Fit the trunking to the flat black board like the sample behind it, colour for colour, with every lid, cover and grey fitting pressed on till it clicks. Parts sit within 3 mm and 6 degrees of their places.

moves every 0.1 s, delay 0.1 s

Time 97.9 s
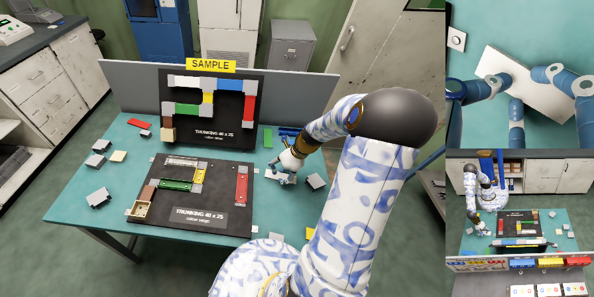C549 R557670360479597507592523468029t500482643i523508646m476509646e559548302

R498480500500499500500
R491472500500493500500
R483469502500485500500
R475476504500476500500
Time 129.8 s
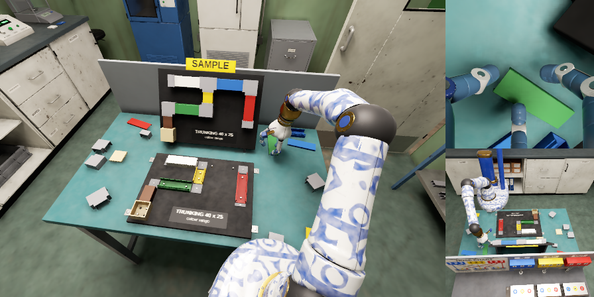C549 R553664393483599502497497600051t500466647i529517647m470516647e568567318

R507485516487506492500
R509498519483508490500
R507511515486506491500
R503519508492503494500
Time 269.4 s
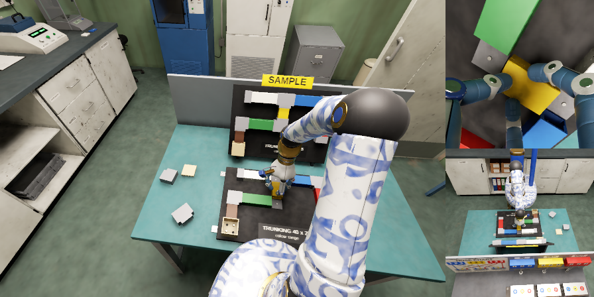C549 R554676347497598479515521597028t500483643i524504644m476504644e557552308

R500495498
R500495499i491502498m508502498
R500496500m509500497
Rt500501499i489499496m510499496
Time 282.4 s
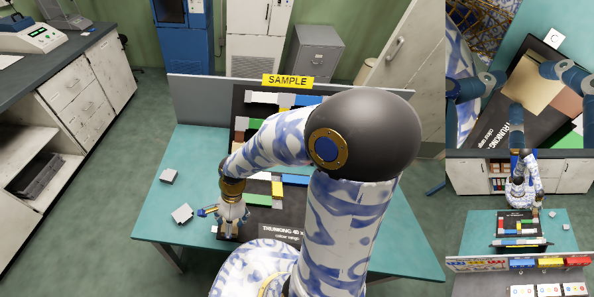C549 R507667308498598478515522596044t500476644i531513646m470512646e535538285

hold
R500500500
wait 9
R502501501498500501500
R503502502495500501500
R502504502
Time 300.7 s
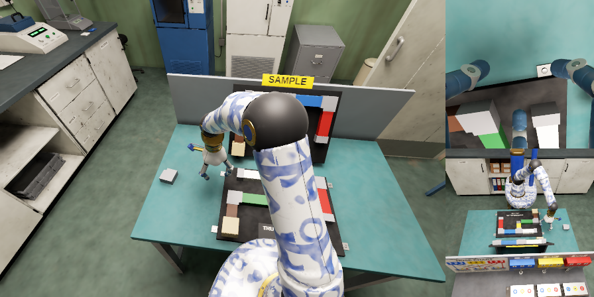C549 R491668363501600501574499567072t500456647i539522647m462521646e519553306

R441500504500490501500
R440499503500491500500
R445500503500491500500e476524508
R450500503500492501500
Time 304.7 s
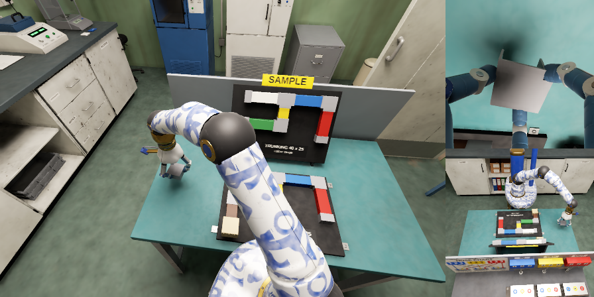C549 R458665362500600501552499586051t500466645i530517646m471517646e505562308

R558499484499497499500
R558500484
R559500484499498499500
R558500484499498499500
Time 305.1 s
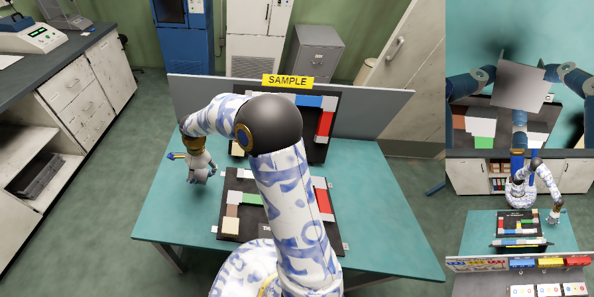C549 R483664355500600501549499587051t500466645i530517646m471517646e519550302

R558500484499498499500
R558500484499498499500
R558500484499498500500
R558500484500498500500
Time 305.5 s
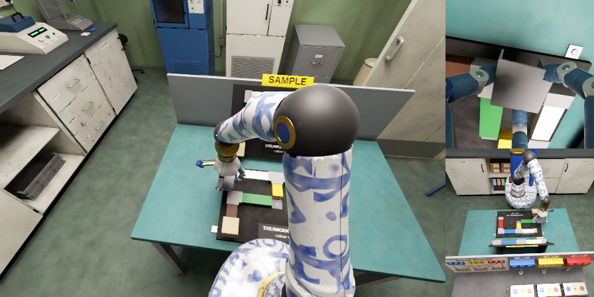C549 R508664348500600501546499589051t500466645i530517646m471517646e531543295

R557500484500498499500
R556500484499498499500
R553501485499498499500
R548501487499498499500
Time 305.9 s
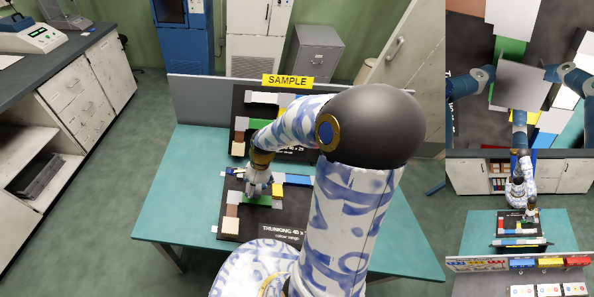C549 R533664341500600501543499590051t500466645i530517646m471517646e541539288

R539503489500498499500
R531506491
R518511495
R507513499
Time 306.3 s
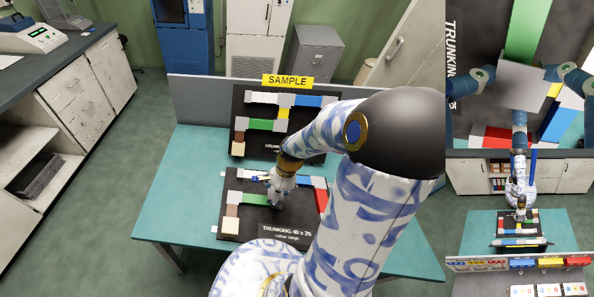C549 R550665336500600502540498591051t500466645i530517646m471517646e547538285

R502508500
hold
R500500500
hold
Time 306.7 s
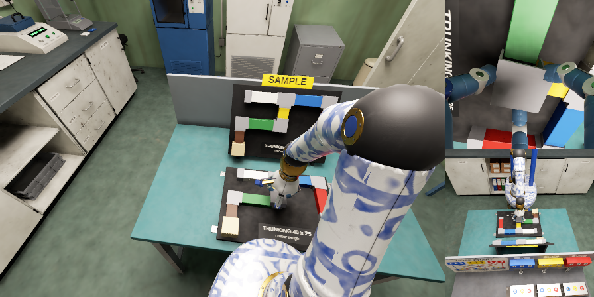C549 R552669335501600501541498591051t500466645i530517646m471517646e548539288

hold
R500501500500499500500
R500503500
R500504500
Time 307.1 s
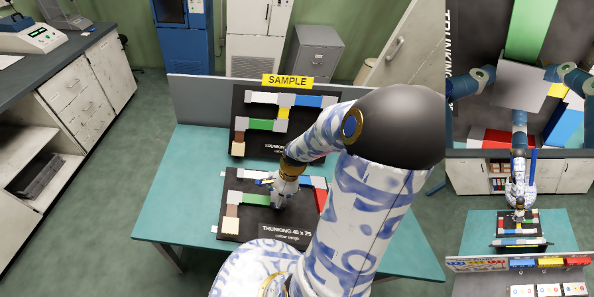C549 R552669336501600501540498592051t500466645i530517646m471517646e548539289

R500504500m526487489
R500505500
R500505500
R500503500
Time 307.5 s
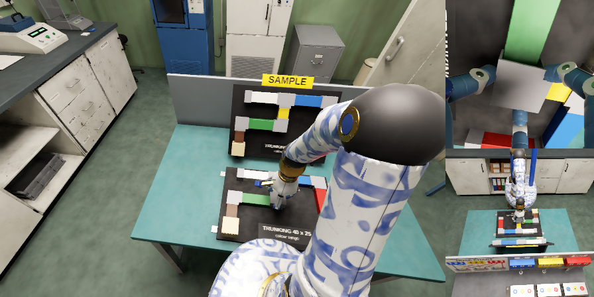C549 R552671336501600501540498592051t500467645i530517646m471517646e548540291

hold
hold
R500504500
R500508500e505504507
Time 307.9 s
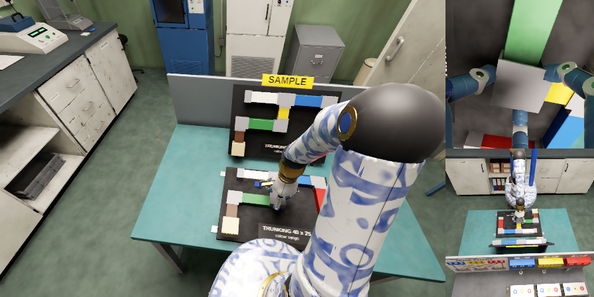C549 R552672336501600501540498592051t500467645i530517646m472517646e548540291

R500510500
R500510500
R500509500
R500509500
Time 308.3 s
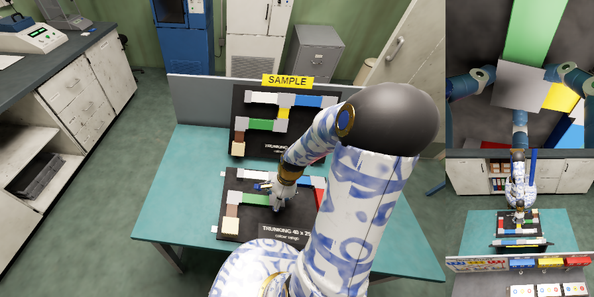C549 R552676335501600501540499592051t500466645i530517646m471517646e549542295

R500512501
R500513501m524485489
R500513501
R500512501
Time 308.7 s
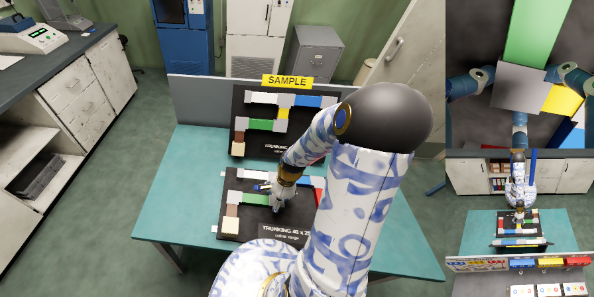C549 R552677336501600502540498592051t500466645i529516645m471516645e550543297

R500507501
R500501500
R500499500
R499498501
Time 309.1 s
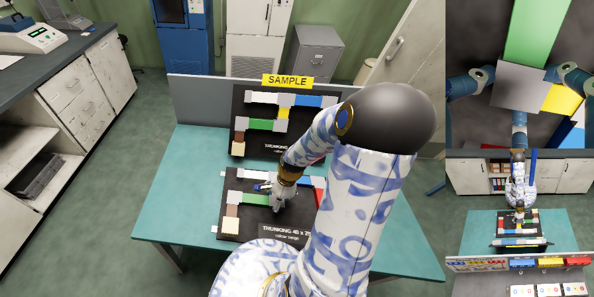C549 R552677335501600501540499592051t500466645i530516645m471516645e550542295

R499497501
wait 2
R500499500t500510498i487493496m513493496
Rt500499500i499500500m501500500
R500498501i501500500m499500500
R500497501t500499500i501501500m499501500
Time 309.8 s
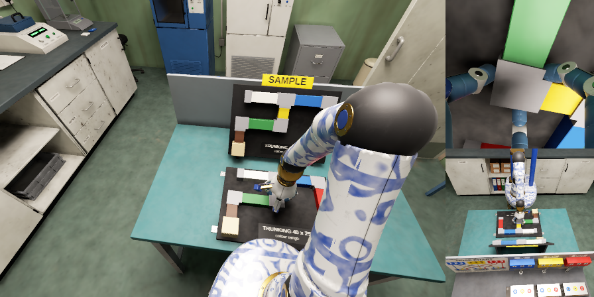C549 R552676335501600501540499592054t500464646i531517646m470517646e549542295

R499492500t500499500i501501500m499501500
R499486500
R500477499t500499499
R500469499t500499500i502501500m498501500
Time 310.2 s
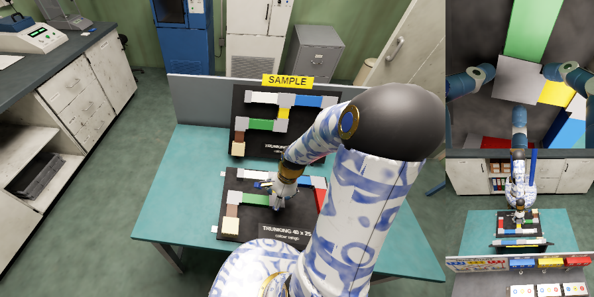C549 R552672336501600502540498592057t500463646i532518646m468518646e549541292

R499458500t500498500i502502500m498502500
R497449500t500498501i502502500m498502500
R493443500499498500500
R486443501499496500500m499501501
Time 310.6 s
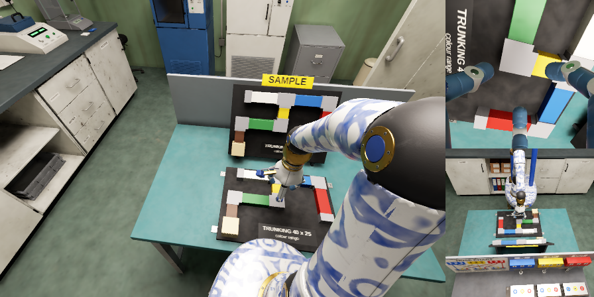C549 R551652336501600502539498592062t500461646i534519646m467520646e546535277

R473451504499492500500
R462461505499489501500
R456477506498487501500
R455492506498487500500
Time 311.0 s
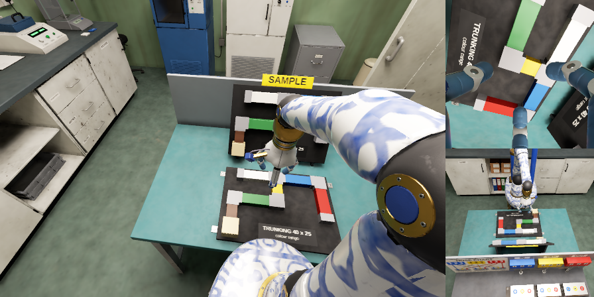C549 R538633337501600502527498596063t500460646i534520646m466520647e542532264

R460500506499488500500
R468501504499491501500
R482500502500495501500
R495500501500498501500
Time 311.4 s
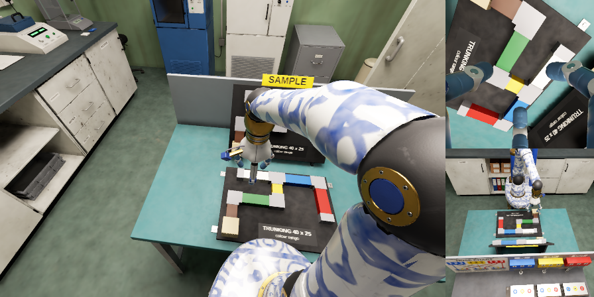C549 R523632339501600500512500599063t500460646i534520646m466520647e540533268

hold
hold
hold
hold
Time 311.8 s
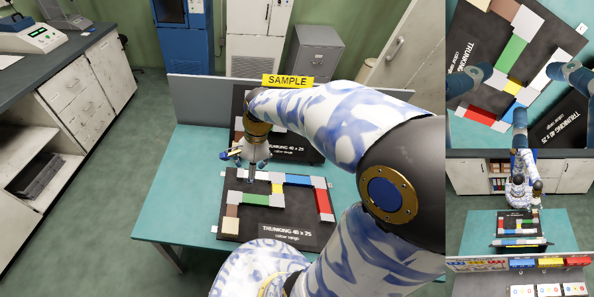C549 R522632339500600500511500599063t500460646i534520646m466520647e540533269

hold
hold
hold
hold
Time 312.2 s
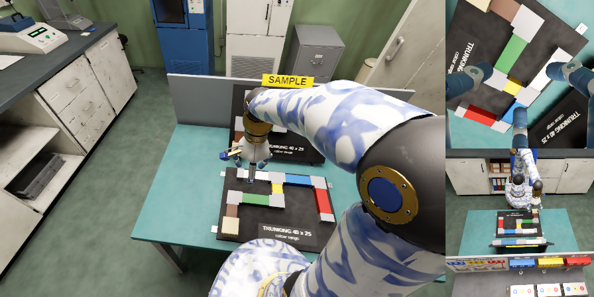C549 R522632339500600500511500599063t500460646i534520646m466520647e540533269

hold
hold
hold
hold
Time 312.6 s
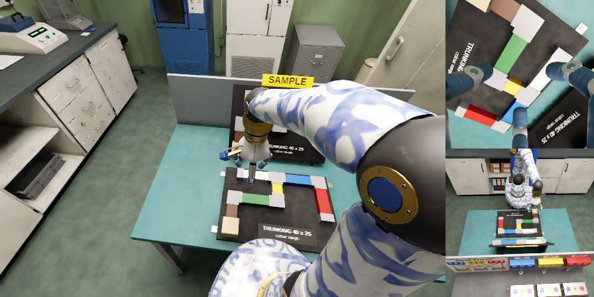C549 R522632339500600500511500599063t500460646i534520646m466520647e540533269

done
